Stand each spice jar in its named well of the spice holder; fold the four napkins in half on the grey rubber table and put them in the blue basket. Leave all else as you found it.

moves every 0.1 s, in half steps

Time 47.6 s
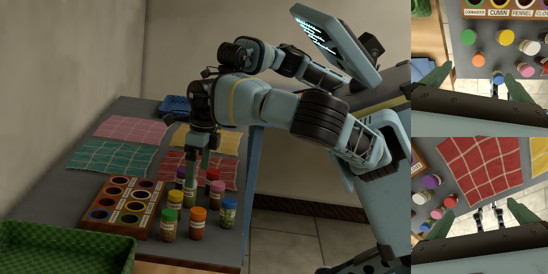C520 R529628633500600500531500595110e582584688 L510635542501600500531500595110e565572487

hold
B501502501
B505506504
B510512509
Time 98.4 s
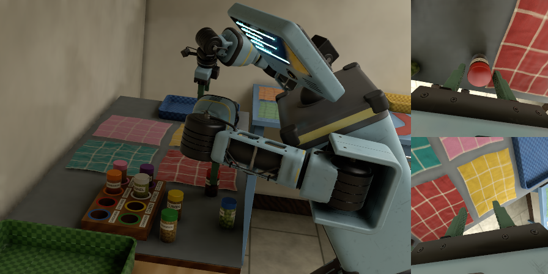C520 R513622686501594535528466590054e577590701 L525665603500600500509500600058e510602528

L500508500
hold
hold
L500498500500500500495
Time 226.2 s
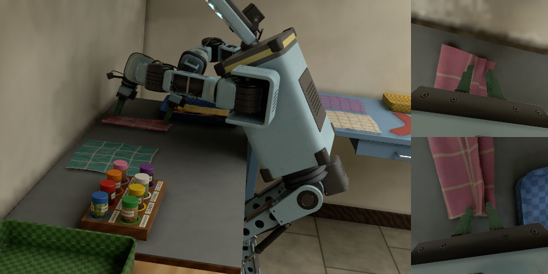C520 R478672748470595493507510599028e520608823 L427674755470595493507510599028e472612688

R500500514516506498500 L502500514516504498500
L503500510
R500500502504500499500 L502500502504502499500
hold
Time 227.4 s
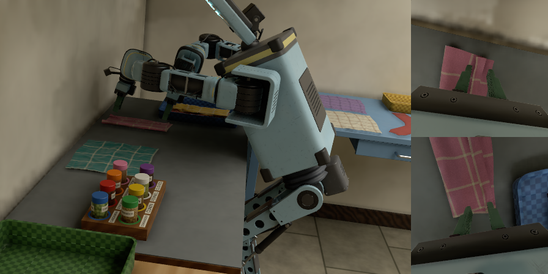C520 R477667746477597502509500600032e516603817 L427668753477597502510500600032e469609681

R494504457499500480500 L496504455497500479500
R494506455499500480500e470502450 L494506453499500480500
R494506457499500480500 L496506455499500480500
R493504463498500484500 L497506461498500482500
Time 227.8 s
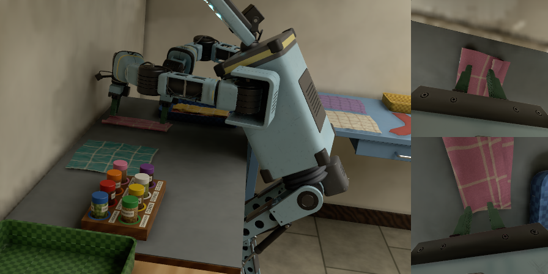C520 R476669737492600501509500600032e510604807 L426670744492600501510500600032e467611676

R494502469498500488500 L498502469498500486500
R499502480499500492500 L499504480497500490500
R499500490499500494500 L498502488
R499500496
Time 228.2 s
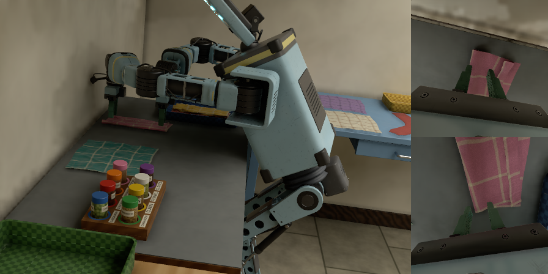C520 R475669732500600500509500600032e507606801 L425670739499600500510500600032e466612674

hold
hold
R500500500
R500502500 L500502498500500498495
R500514500 L499514492
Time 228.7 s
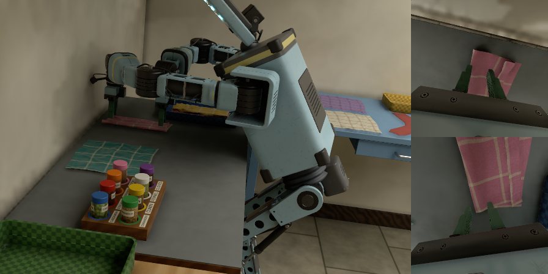C520 R475669732500600500509500600032e507606801 L425670738500600500510500600027e466612673

R500526500 L496526487
R500530500502502500500 L496530487
R500526500 L497526492
R500518500 L501520496
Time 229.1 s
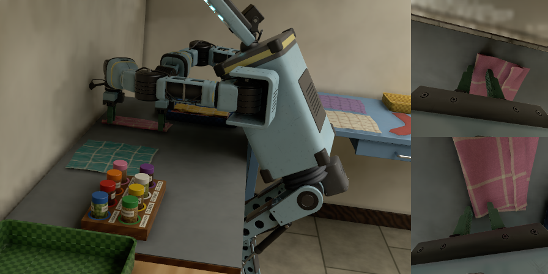C520 R475674732500600501510499600032e507609801 L425676736500600500510500600027e465615671

R500512500 L500514500500500500497
R500508500 L500508500
L500504500
R500504500
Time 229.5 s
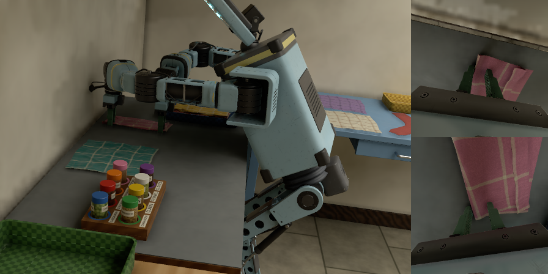C520 R475676732500600501510499599032e507610800 L425677736500600500510500600024e466616671

hold
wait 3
R501504496498500500495 L498504498498500500495
R501504494 L499504494
R499502490500498500495 L499504492500498500495
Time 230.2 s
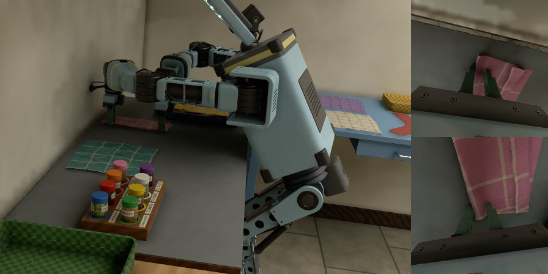C520 R475676731500600500510500599027e507610800 L425677736500600500510500599020e466616671

R500504488 L497504490
R499504490498500500495 L497504490498500500495
R499502492 L499504492
R499504490498500500495 L499504492498500500497
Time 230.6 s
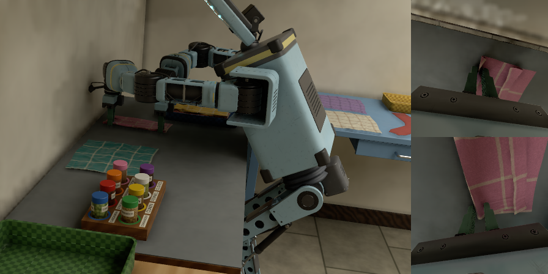C520 R475676730500600500510500600019e506610799 L425677734500600500509500600011e465616670

R499504490 L499504490500500500500
R501504492500500500495
R501504496
R500504498500500500497 L498504498498500500497
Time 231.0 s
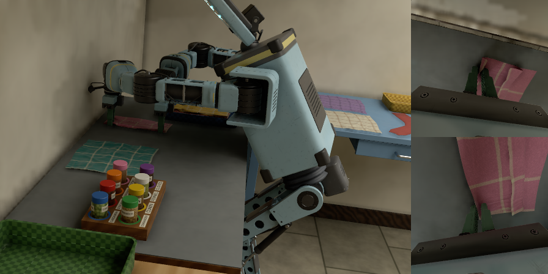C520 R475676728500600501509499600009e506610797 L425677734500600501509499600010e465616668

hold
R500504500498500500497
hold
hold
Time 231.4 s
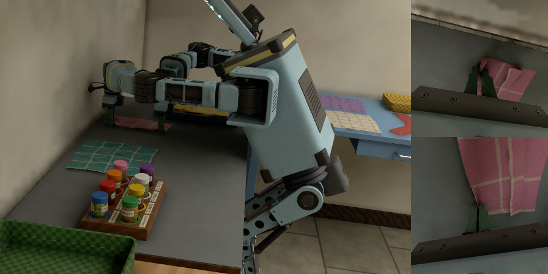C520 R475676728500600500509500600002e506610798 L425677734500600500509500600009e465616669

R500498500 L498500498
R500492502 L498492498
R500482502500500500505 L500480500
R503470504 L501468504
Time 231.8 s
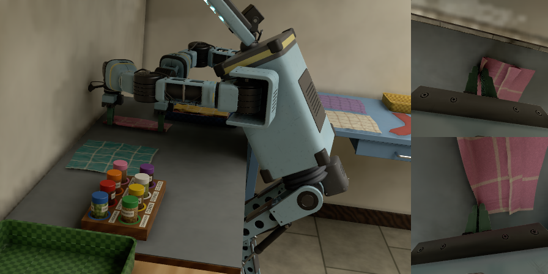C520 R475674728500600500509500600002e506609798 L424676733500600500509500600009e465615669

R505458509 L505458509
R508450515 L508452513
R512450520 L512448520
R513450522 L515450522
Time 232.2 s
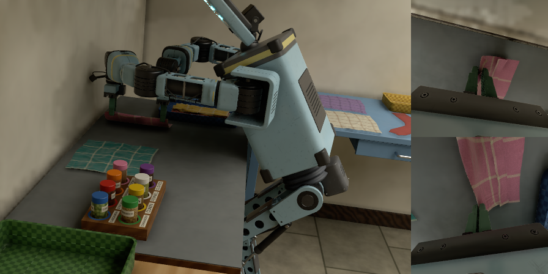C520 R477664731500600500509500600002e508604802 L426666736500600500510500600009e465610670

R513452524 L515452522
R513452524e515468524 L515452522
R515452522e515466522 L517452522
R517452520 L519452521
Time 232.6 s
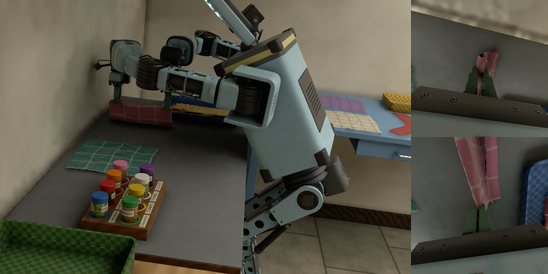C520 R480653736500600500509500600002e511597807 L429655741500600500510500600009e466604674

R522454517 L522452517
R527454512 L527454512
R529454506 L532454504
R534456501 L534456499
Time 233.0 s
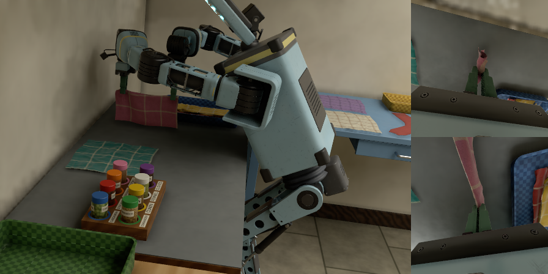C520 R485643739500600500509500600002e514592810 L435645744500600500510500600009e467599675

R537460497 L537460497
R537460495 L537460497
R535462495 L535462495
R531466494 L533466494
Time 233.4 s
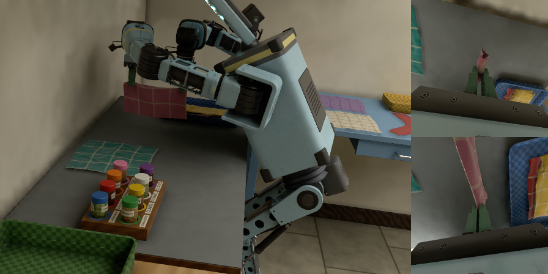C520 R493635738500600500509500600002e516587811 L443636743500600500510500600009e467594672

R527474495 L527474495500500500500
R521478497 L521480497
R512486500 L514486498
R508492499e504490499 L508490499
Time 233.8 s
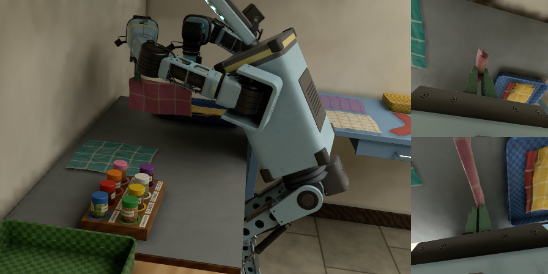C520 R498630737500600500509500600002e517584812 L448631742500600500510500600009e467592670

R504496499e504490499
hold
R500500500500502500500
hold
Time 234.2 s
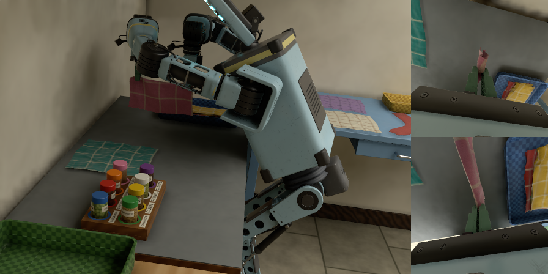C520 R498629737500600500510500600002e518583811 L448630742500600500510500600009e467592670

hold
hold
hold
hold
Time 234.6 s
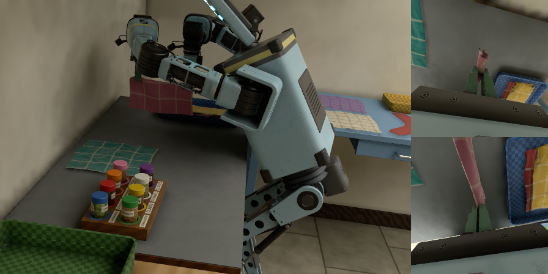C520 R498629737500600500510500600002e518583811 L448631742500600500510500600009e467592670

hold
hold
B500498498
B499494492
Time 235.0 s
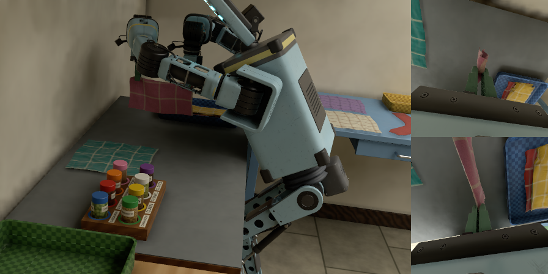C520 R498629737500600500510500599002e518583812 L448631742500600500510500600009e467592670

B497488484
B496481474
B495475466
B494471460
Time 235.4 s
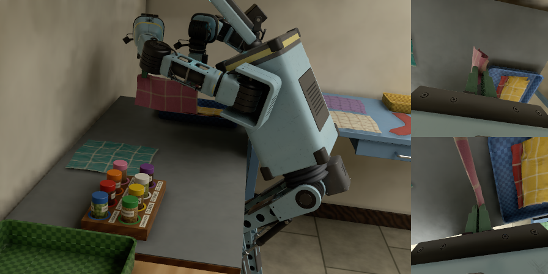C520 R505629750500600500517500599002e529583823 L455631758500600500517500599009e469592685

B493468456
B493467454
B492466453
B492467454
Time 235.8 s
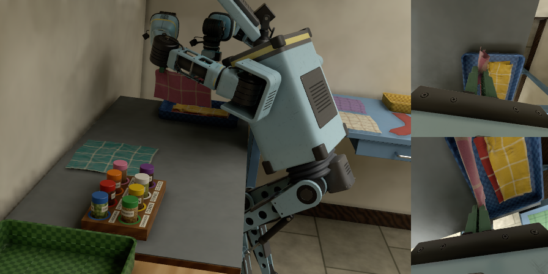C520 R517629770500600500529500596002e554583841 L469631784500600500529500596009e475592714

B493469457
B494473462
B495478469
B497484477
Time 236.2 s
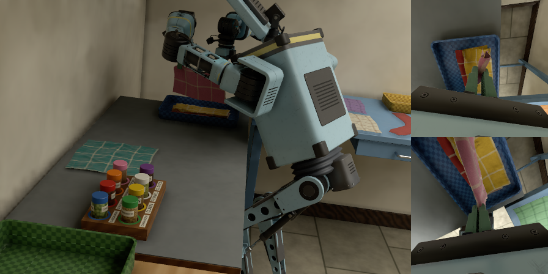C520 R533629789500600500540500591002e577583854 L487631810500600499540501591009e483592737

L498500498 B498490486
B499496494
hold
hold
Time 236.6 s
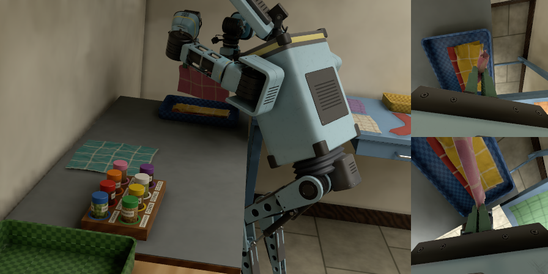C520 R538629794500600500544500590002e582583857 L493631816500600500544500590009e486592742

hold
hold
hold
hold
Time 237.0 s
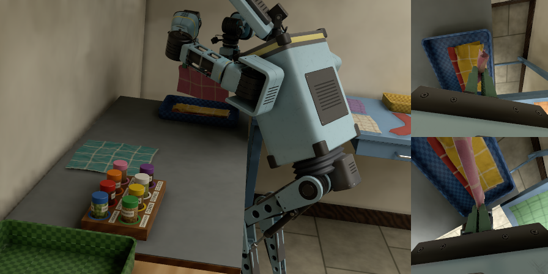C520 R538629794500600500544500590002e582583857 L493631816500600500544500590009e486592742

hold
hold
hold
hold
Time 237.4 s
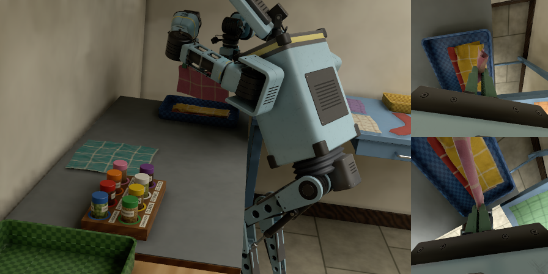C520 R538629794500600500544500590002e582583857 L493631816500600500544500590009e486592742

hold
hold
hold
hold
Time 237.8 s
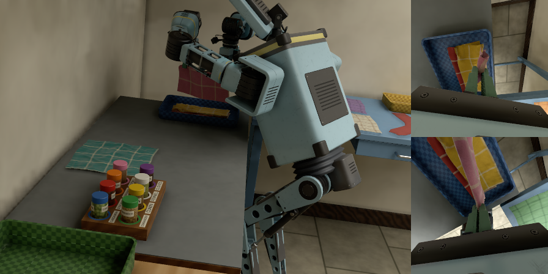C520 R538629794500600500544500590002e582583857 L493631816500600500544500590009e486592742

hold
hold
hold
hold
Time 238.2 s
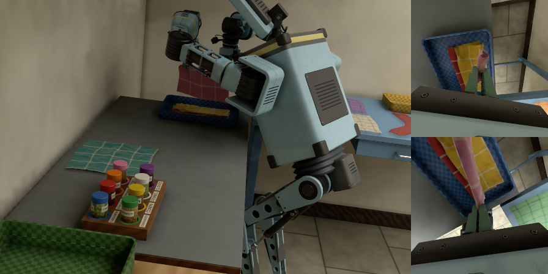C520 R538629794500600500544500590002e582583857 L493631816500600500544500590009e486592742

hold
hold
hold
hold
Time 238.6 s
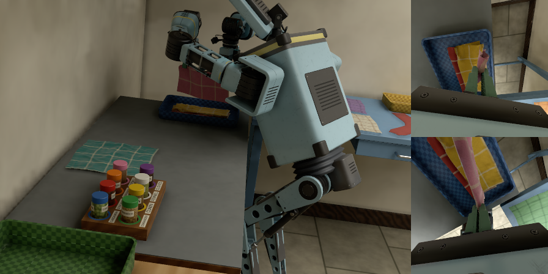C520 R538629794500600500544500590002e582583857 L493631816500600500544500590009e486592742

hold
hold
R500500502500498500500 L500500498500498500500
R502500502500496500500 L499500496500496500500
R501500506500492500500 L499500492500492500500
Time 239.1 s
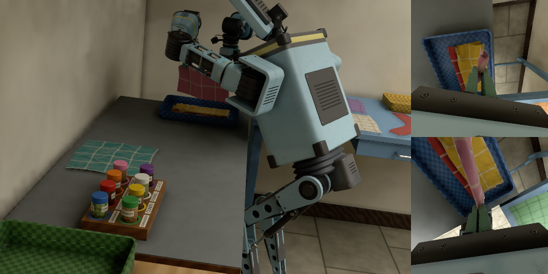C520 R538629794500600500542500591002e582583857 L493631815500600500542500591009e485592741

R503502508500490500500 L499502490500488500500
R505502511500486500500 L498502488500486500500
R505502511500484500500 L496502485500484500500
R505502511500484500500 L496502483500484500500
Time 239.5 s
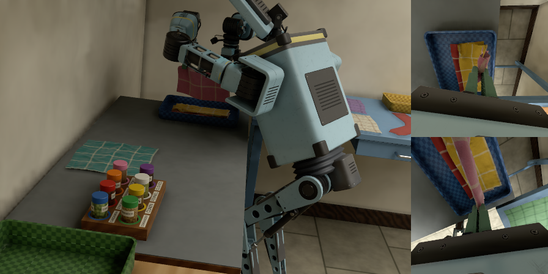C520 R539630797500600500532500595002e583585859 L492631812500600500531500595009e484592739

R504502513500484500500 L498502484500484500500
R504502513500482500500 L498502484500484500500
R504502513500482500500 L496502483500482500500
R503502510500484500500 L496502485500482500500
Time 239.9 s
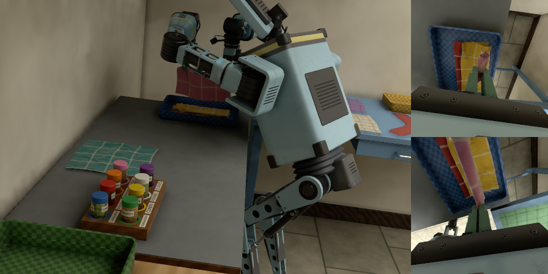C520 R540630799500600500519500598002e585587861 L491631809500600500519500598009e482592735

R503504508500484500500 L498504486500484500500
R503510508500486500500 L498510486500486500500
R503518506500488500500 L498518486500490500500
R502530500 L497528490
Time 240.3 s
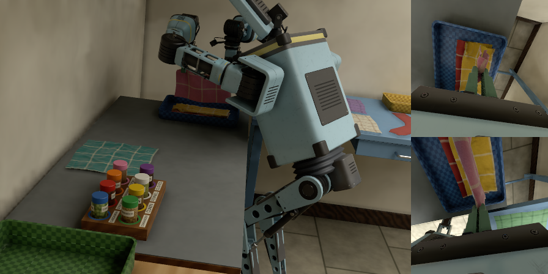C520 R541633801500600500510500600002e586589862 L491634806500600500510500600009e480593732

R501538494e494514499 L499538492
R500542488502500498500e487512494 L500540488504500499500
R498540484506500499500e479510489 L498540484506500499500
R499536480508500499500e474510484 L497536479508500499500
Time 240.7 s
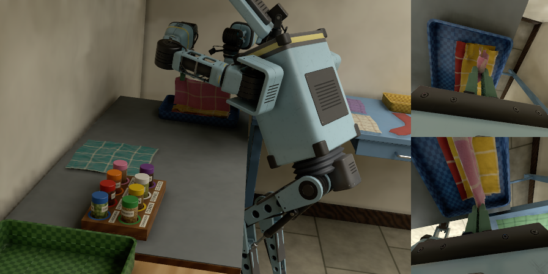C520 R540642798500600503510497599002e583592861 L491643803500600503510497599009e477598728

R497534477508500499500e471502478 L497536477508500499500
R497534475510500499500e469504478 L497534475510500497500
R497532473510500499500e465506473 L497532473510500497500
R498530471512500500500e462502467 L498530471512500500500
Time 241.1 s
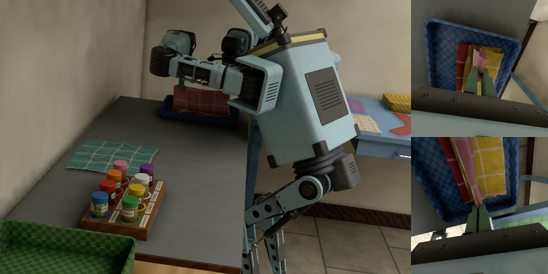C520 R540648793501600509510491599002e576593856 L490649798501600509509491599009e473603719

R500530472512500500500 L498530471512500500500
R498530471512500500500 L498530471512500498500
R497528473512500500500 L495528473512500498500
R497528473512500500500 L496530471512500498500
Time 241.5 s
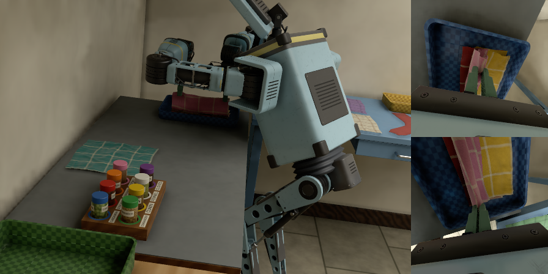C520 R539656787501598520510480598002e568594848 L489656791502598520509480598009e470608708

R498530471512500498500 L498530471512500498500
R498530471512498498500 L497530473512502500500
R497532473512498500500 L497532473510502499500
R497532475510500499500 L497532475510500499500
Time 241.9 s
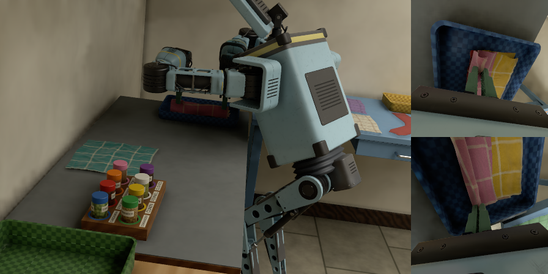C520 R539662780503596528509471595002e561596838 L489663785503596528510472595009e469614697

R497532477510500499500 L497532477510500499500
R499530478510500499500 L499532478510500497500
R499526480508500499500 L499528480508500497500
R498522484506500499500 L498522482506500499500
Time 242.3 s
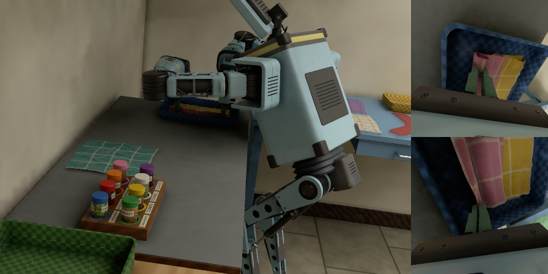C520 R538669776504594535509465593002e556599830 L489670781504594535509465593009e470618688

R498518486506500501500 L498518486506500501500
R499512492 L499512492
R501508494502500500500 L499508496502500500500
L500502500
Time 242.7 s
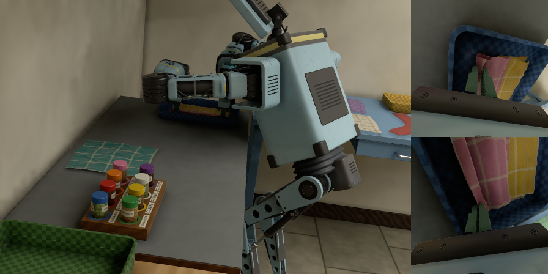C520 R538671774503593537509463592002e554600826 L488672779503593537509463592009e470620684

hold
hold
R500494502498500500500 L500494500498500500500
R500488502 L500488502
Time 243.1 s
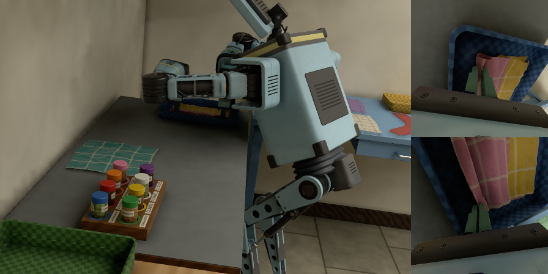C520 R538670774503593537509463593002e554600826 L488671779503593537509463593009e470620684

R501476504494500499500 L501476506494500499500e496480518
R501466508492500501500 L501466508490500501500e494472529
R500456512490500501500e520474533 L501456510488500502500e493482519
R502452514488500500500e524472535 L502452512488500502500e495470536
